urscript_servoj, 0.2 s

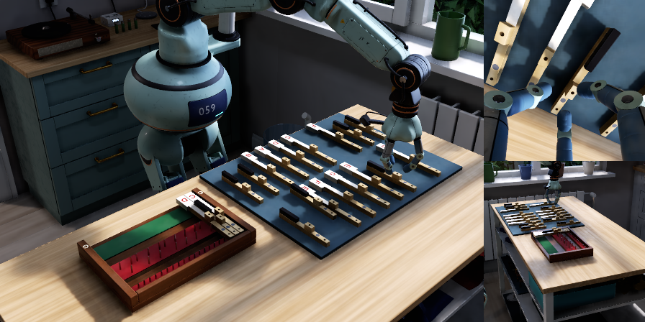R joints -13 65 50 -1 60 -77, 650 149 67, -1 0 -100, 0 100 0, 34, tips 0 -25 147, 22 12 146, -22 13 147. Torso joints 307. Base. Camera 1322 -957 837, -64 56 -52, 66 75 -1
servoj([-0.2201, 1.1407, 0.8745, -0.0251, 1.0400, -1.3380])
rq_move(194)
set_thumb([0.000, -0.025, 0.147])
set_index([0.022, 0.012, 0.146])
set_middle([-0.022, 0.013, 0.147])
set_torso([0.307])
set_base([0.000, 0.000, 0.0000])

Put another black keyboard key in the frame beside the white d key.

servoj([-0.2201, 1.1429, 0.8752, -0.0251, 1.0366, -1.3381])
set_middle([-0.021, 0.012, 0.146])
